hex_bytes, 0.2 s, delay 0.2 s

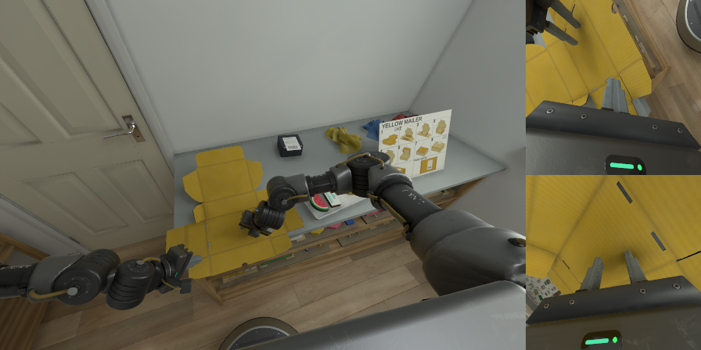R -55 664 350, -36 90 26, 90 41 -17, 39. L -209 615 217, 35 78 51, -45 62 -64, 0. Base. Head -11 46. Camera 1513, 0 72 69, 100 0 0

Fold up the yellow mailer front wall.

86E7C683B6B77725FF7C992E9019A07F57F07E8FFF800800800800800
